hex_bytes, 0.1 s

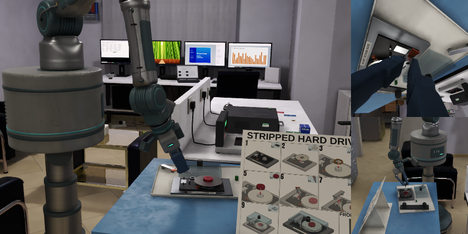R 23 382 1039, 38 87 32, -23 -25 94, 12. Base. Camera 450, 0 22 98, 100 -1 0

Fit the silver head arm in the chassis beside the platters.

7B17BA8188CA78B99CE8B800800800
